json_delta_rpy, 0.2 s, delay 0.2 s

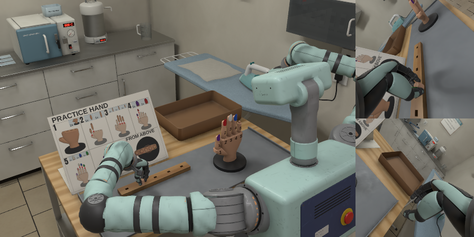R 519 -367 271, 0 0 -100, 100 9 0, 28, tips 12 19 105, 18 60 105, 3 59 105. L 531 244 66, 0 1 -100, -51 86 1, 11, tips 13 -28 104, 18 -52 105, 3 -52 105. Base. Camera -397 649 881, 75 -45 -49, -53 -85 -3

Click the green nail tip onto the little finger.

{"right": {"position": {"x": 0.1, "y": -0.4, "z": -0.1}}, "left": {"position": {"x": -17.4, "y": -31.6, "z": -12.4}, "rotation": {"roll": 0.0, "pitch": -0.2, "yaw": 2.2}, "grip": 0.00}}
